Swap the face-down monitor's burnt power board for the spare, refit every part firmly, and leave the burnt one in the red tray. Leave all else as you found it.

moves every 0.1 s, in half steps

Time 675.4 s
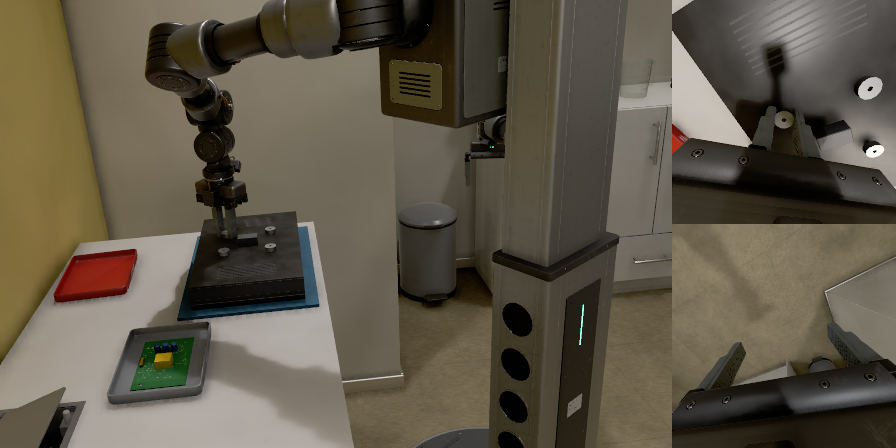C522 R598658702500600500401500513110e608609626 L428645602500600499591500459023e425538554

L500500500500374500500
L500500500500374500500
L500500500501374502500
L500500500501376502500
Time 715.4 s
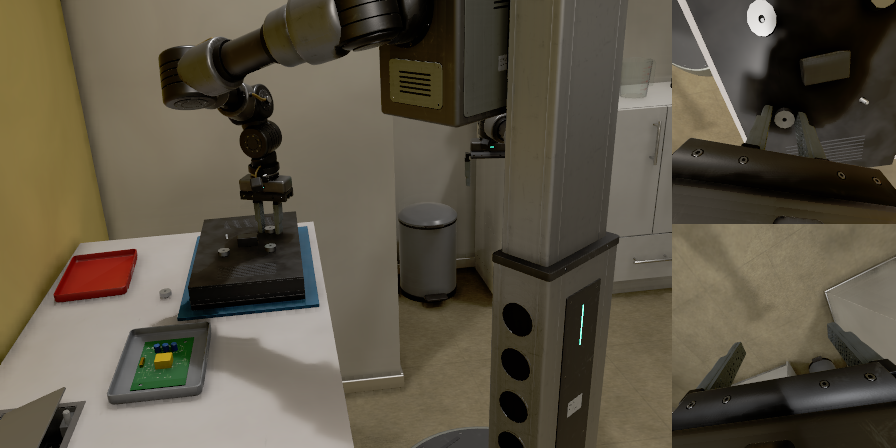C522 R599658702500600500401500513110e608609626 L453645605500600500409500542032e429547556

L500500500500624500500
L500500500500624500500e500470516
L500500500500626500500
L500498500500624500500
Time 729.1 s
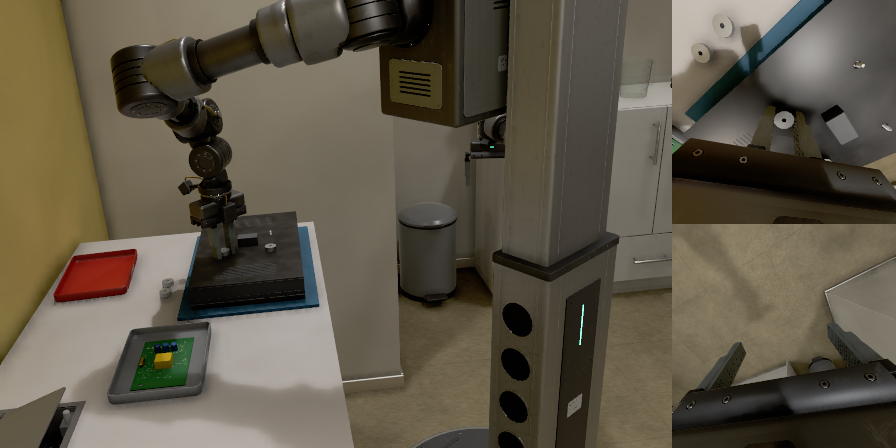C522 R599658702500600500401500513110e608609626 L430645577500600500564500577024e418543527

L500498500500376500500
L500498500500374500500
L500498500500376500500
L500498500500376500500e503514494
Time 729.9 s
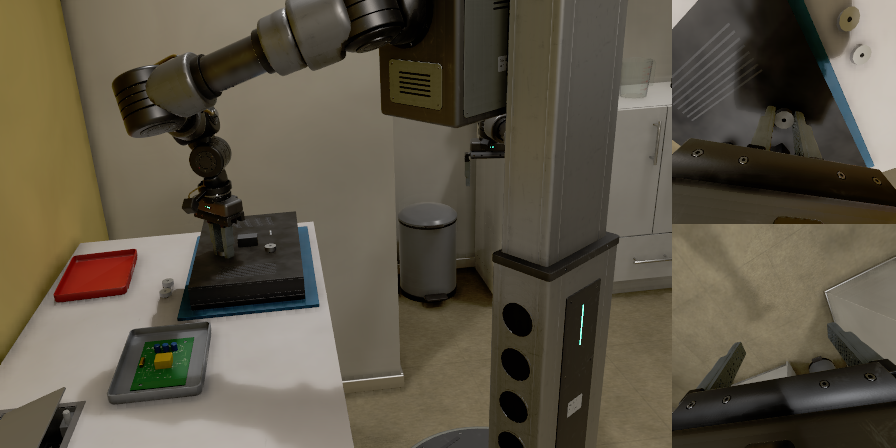C522 R598658702500600500401500513110e608609626 L430645577500600500418500557024e420551523

L499498498500376500500e504512495
L500498500500376500500
L500498500500376500500e501502497
L500498500500374500500e499498498
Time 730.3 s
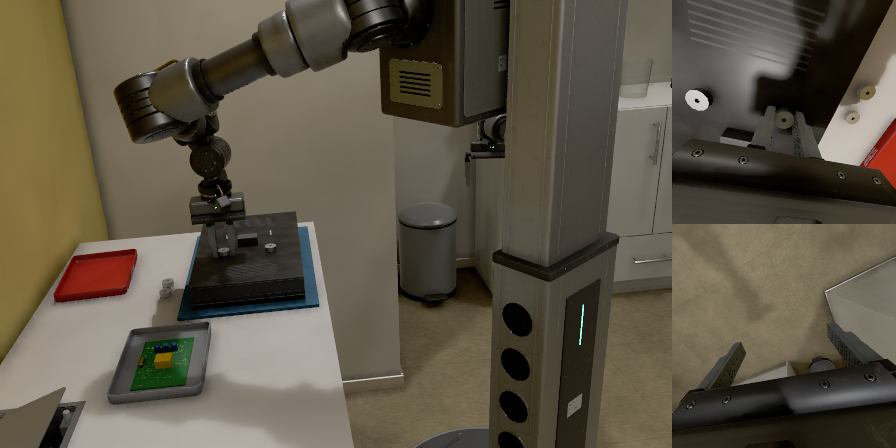C522 R599658702500600500401500513110e608609626 L430645577500600500403500478024e420553522

L500498500500376500500
L500498500500376500500
L500498500500402500500
L500498500500444500500
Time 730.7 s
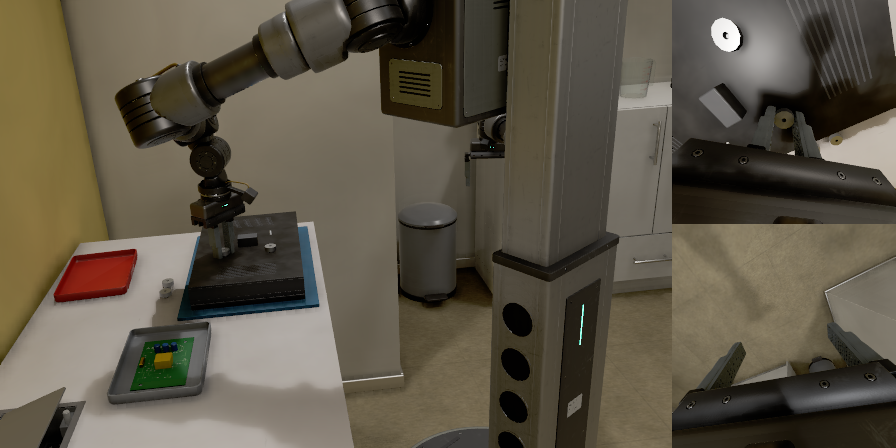C522 R598658702500600500401500513110e608609626 L430645577500600500442500418024e421555522

hold
hold
hold
L500498500500522500510
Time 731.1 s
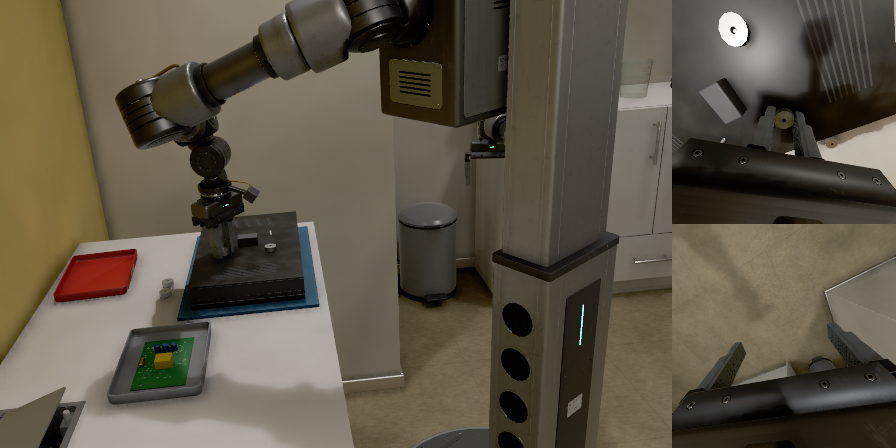C522 R598658702500600500401500513110e608609626 L430645577500600500445500417024e421555522

L502498499500548500508
L502498499500582500500e494484506
L501500497500604500500
L498500501500616500500
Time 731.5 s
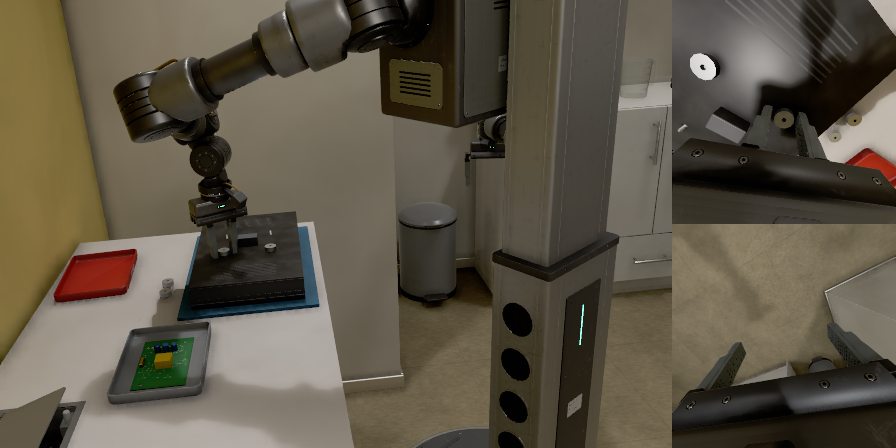C522 R599658702500600500401500513110e608609626 L430645577500600500409500459032e420553522

L500500500500620500500
L501500502500622500500e494480510
L501500497500620500500
L500498500500620500500
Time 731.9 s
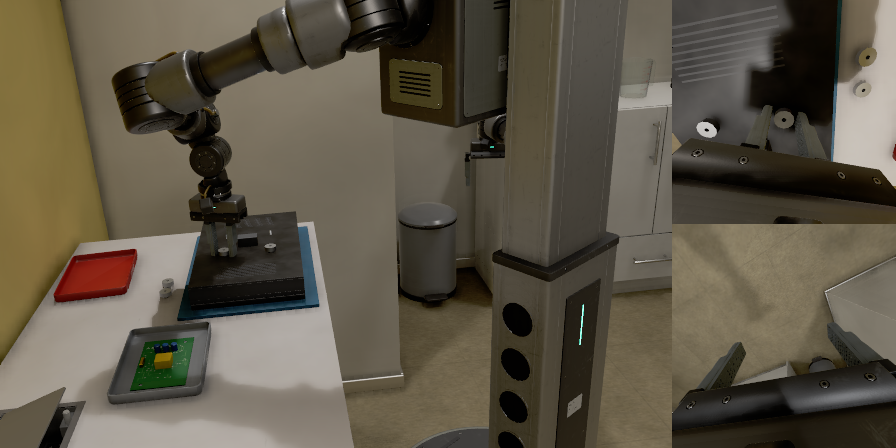C522 R599658702500600500401500513110e608609626 L430645577500600500407500537032e419550524

L500500500500620500500
L500500500500622500500
L500500500500622500500e495480508
L500498500500622500500
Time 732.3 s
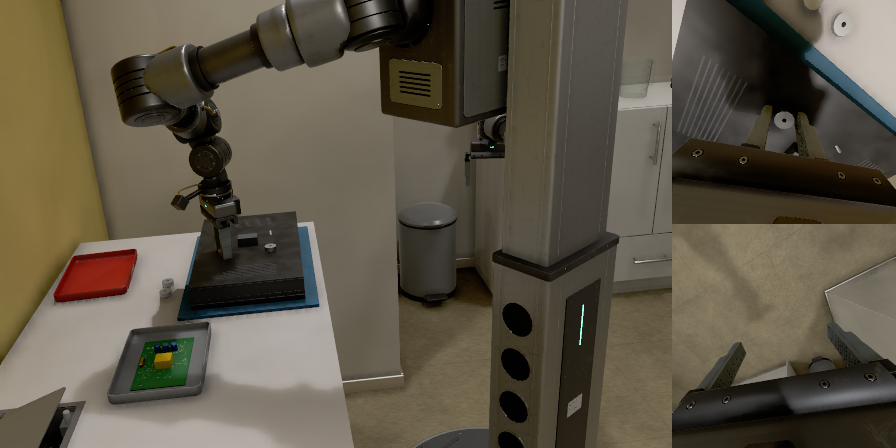C522 R599658702500600500401500513110e608609626 L430645577500600500463500593032e419547525

L500498500500622500500
L500500500500620500500
L500500500500622500500e496480509
L500500500500622500500
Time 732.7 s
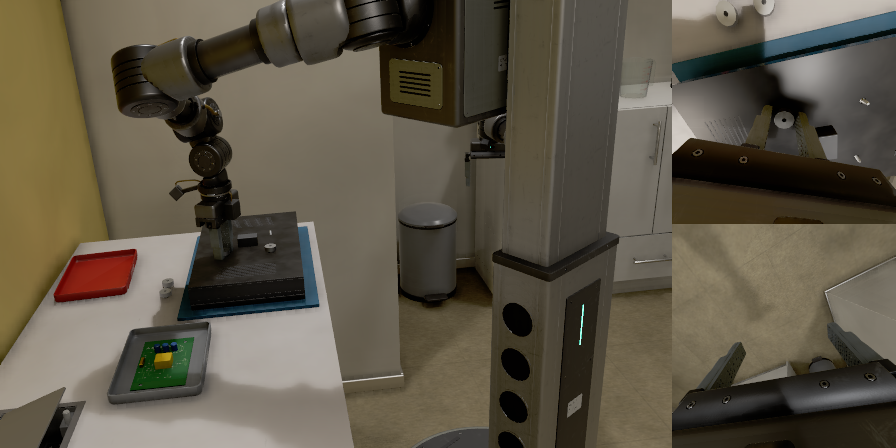C522 R598658702500600500401500513110e608609626 L430645577500600500542500591032e418543527

L500500500502620499500
L500500500502620499500e497478511
L500500500500620500500
L500498500500622500500
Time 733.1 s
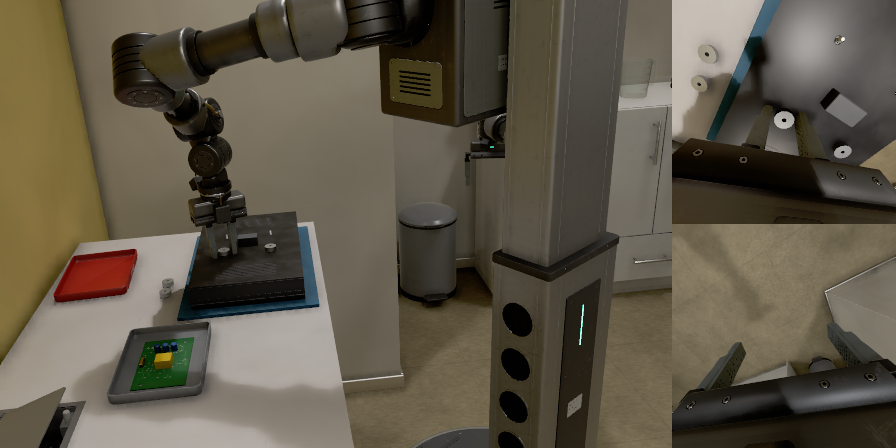C522 R599658702500600500401500513110e608609626 L430645577500600500594500533032e417539530

L502500499500622500500
L499498498500620500500
L500500500500622500500
L500498500500620500500
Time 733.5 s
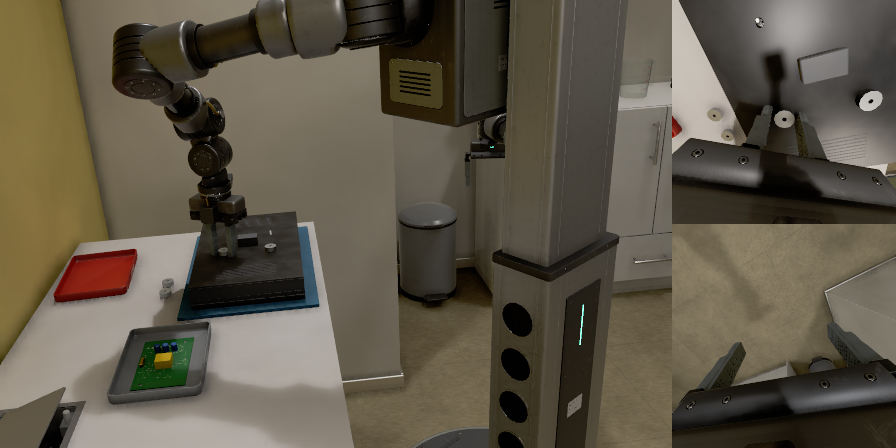C522 R599658702500600500401500513110e608609626 L430645577500600500589500455032e417536532

L503500501500622500500e500490507
L500498500500620500500
L500500500500614500500
L500500500502576499500
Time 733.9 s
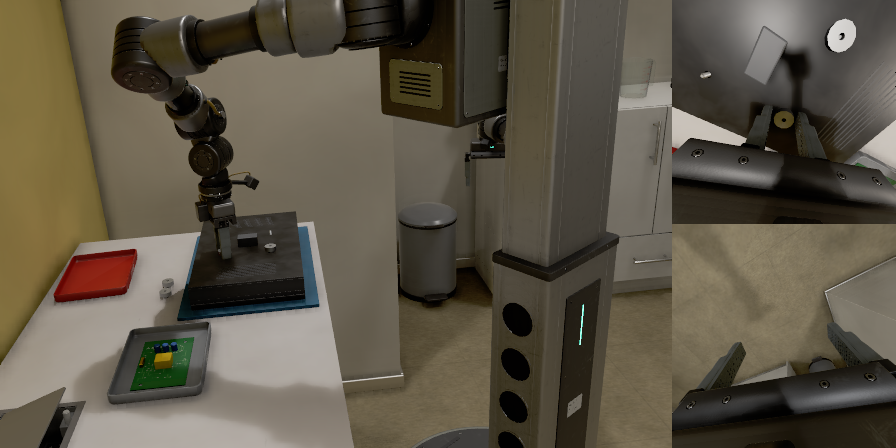C522 R598658702500600500401500513110e608609626 L430645577500600500532500405032e417534534

hold
L499500498500506500500
hold
L500500500
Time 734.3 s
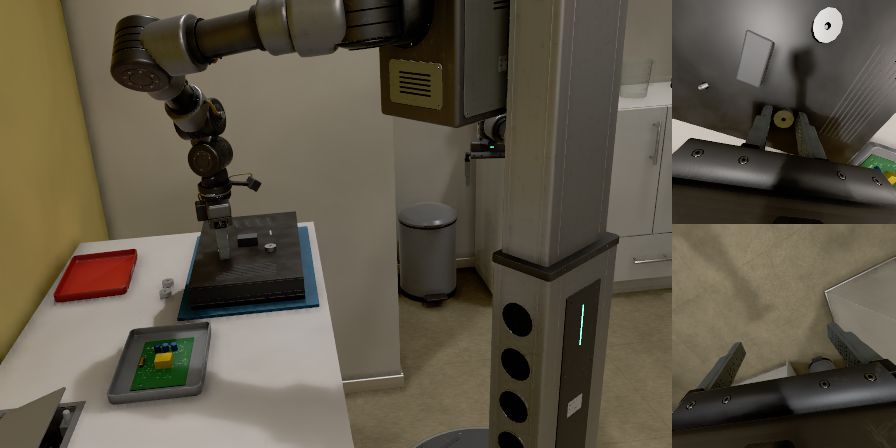C522 R599658702500600500401500513110e608609626 L430645577500600500525500403032e417533534

L500500500500488500488
L502500499499466498500
L500500500500436500500
L502500499500404500500
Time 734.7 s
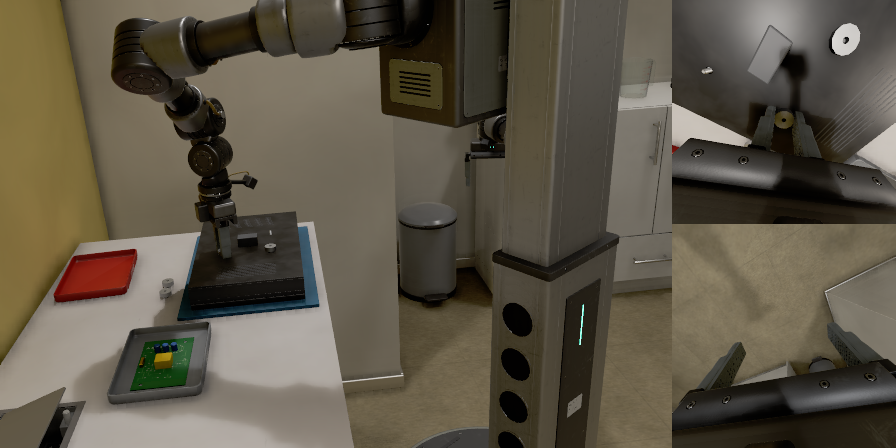C522 R599658702500600500401500513110e608609626 L430645577500600500551500414023e417534533

L500500500500384500500
L500500500500376500500
L500500500500374500500e501518486
L500500500500374500500
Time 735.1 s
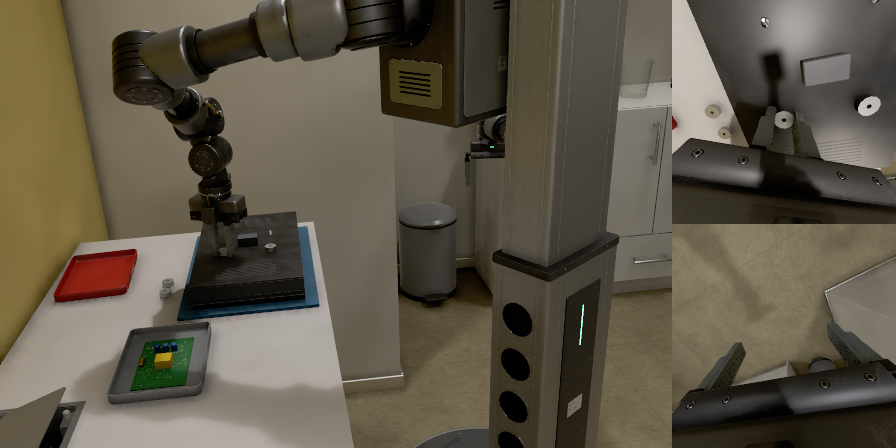C522 R599658702500600500401500513110e608609626 L430645577500600500598500480023e417538530

L500500500500376500500
L500500500500376500500
L500500500500376500500
L502500499500376500500e502516492
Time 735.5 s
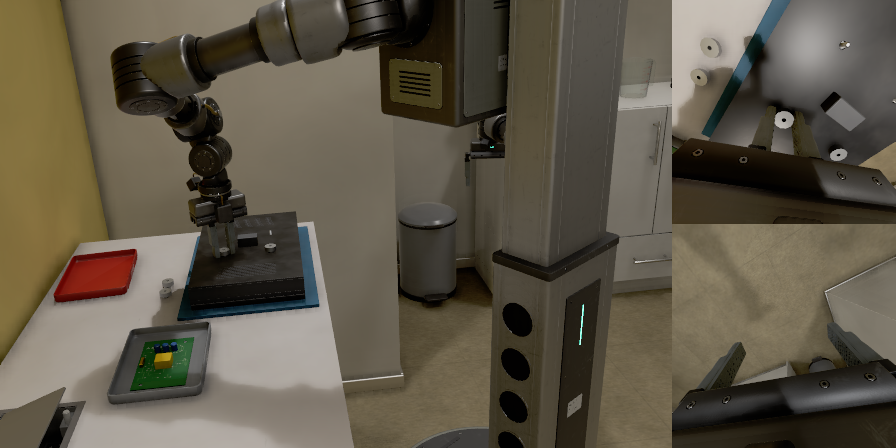C522 R598658702500600500401500513110e608609626 L430645577500600500581500558023e418542528

L502500499500374500500
L502500499500374500500
L502500499500376500500
L502500499500374500500
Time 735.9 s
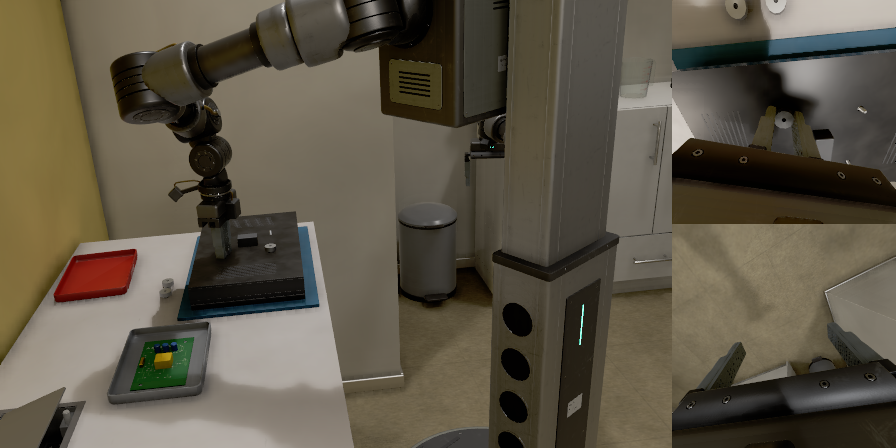C522 R598658702500600500401500513110e608609626 L430645577500600500511500599023e418546526

L502500499500374500500e503514494
L502500499500374500500
L500500500500376500500
L500500500500376500500
